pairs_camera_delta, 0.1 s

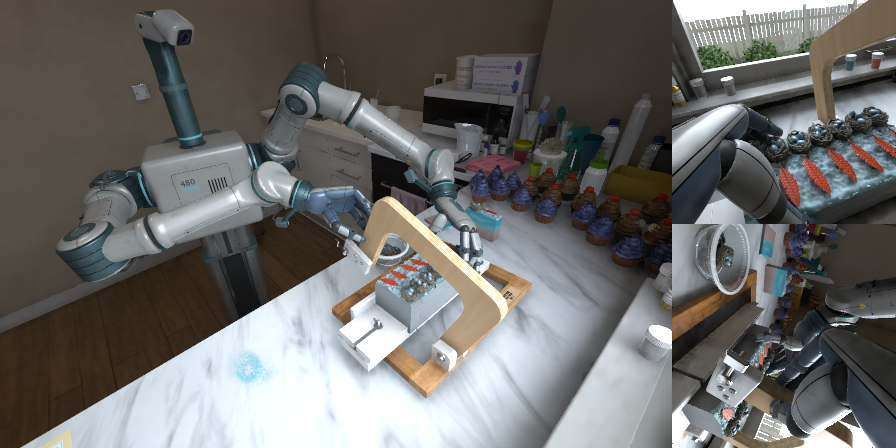R 58 22 645, 61 71 -35, 77 -41 49, 13, tips 11 34 122, 18 61 122, 2 62 124, -13 62 120, -30 56 107. L 225 75 673, -30 95 10, -61 -28 74, 91, tips 14 8 122, 20 -102 119, 3 -94 123, -13 -110 117, -29 -103 97. Camera 1453, -9 -84 -53

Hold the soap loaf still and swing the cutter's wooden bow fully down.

R: position x=-6 y=+26 z=+28 rotation rx=+0.1 ry=+0.2 rz=+0.7 grip=-12 thumb thumb_x=+10 thumb_y=+41 thumb_z=-26 index index_x=+2 index_y=-26 index_z=-10 middle middle_x=+2 middle_y=-17 middle_z=-8 ring ring_x=+1 ring_y=-7 ring_z=-2 little little_x=+3 little_y=+5 little_z=+1 | L: position x=-2 y=+3 z=-1 rotation rx=-0.1 ry=-0.1 rz=-0.1 grip=-15 thumb thumb_x=+4 thumb_y=-26 thumb_z=+3 index index_x=+0 index_y=+9 index_z=+3 middle middle_x=+1 middle_y=+9 middle_z=+0 ring ring_x=+0 ring_y=+2 ring_z=+1 little little_x=+0 little_y=+0 little_z=+0
